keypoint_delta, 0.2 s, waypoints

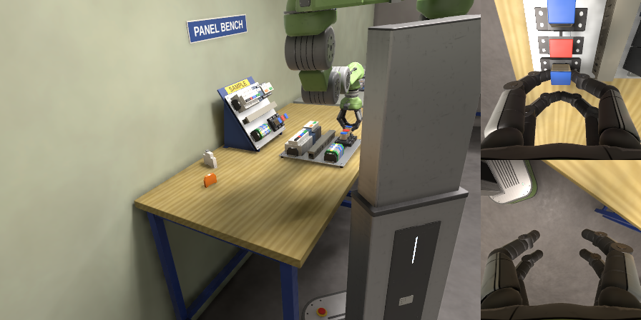R 698 483 1341, 0 100 0, 5 0 100, 64, tips 19 -40 146, 18 40 146, -18 40 146, -18 -40 146. L 465 538 1401, 0 100 0, -82 0 57, 20, tips 19 18 145, 18 -19 145, -18 -4 140, -18 5 140. Base. Camera 614, -4 42 90, 99 10 0

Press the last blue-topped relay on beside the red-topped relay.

R500501501500499496501500505i500500500m500500500r500501500 L499510499513499491488499508t499458472i500555458m500538467r500461467 B500500500
